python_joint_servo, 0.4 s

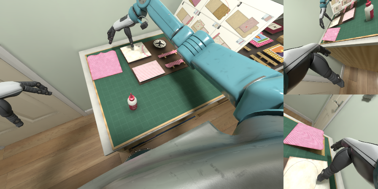R joints 80 17 -35 50 73 -75 -46, 701 -145 70, 6 12 -99, 48 86 14, 96, tips 15 -12 123, 21 105 124, 4 106 126. L joints 54 66 -30 130 78 -75 10, 456 237 102, -1 -1 -100, -74 67 0, 96, tips 15 12 123, 21 -106 124, 4 -106 125. Torso joints 192. Base. Camera 181 -27 427, 46 -21 -86, -41 -91 0
right.servo_j([1.397, 0.302, -0.614, 0.874, 1.278, -1.304, -0.810])
right.gripper.move(0.096)
right.move_thumb(0.015, -0.012, 0.123)
right.move_index(0.021, 0.105, 0.124)
right.move_middle(0.004, 0.106, 0.126)
left.servo_j([0.936, 1.149, -0.522, 2.269, 1.354, -1.308, 0.181])
left.gripper.move(0.096)
left.move_thumb(0.015, 0.012, 0.123)
left.move_index(0.021, -0.106, 0.124)
left.move_middle(0.004, -0.106, 0.125)
torso.move(0.192)
base.move(0.000, 0.000, 0.000)

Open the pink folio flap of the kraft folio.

right.servo_j([1.395, 0.303, -0.615, 0.877, 1.275, -1.300, -0.810])
right.move_middle(0.004, 0.105, 0.126)
left.servo_j([1.159, 0.750, -0.733, 2.092, 1.000, -1.514, 0.458])
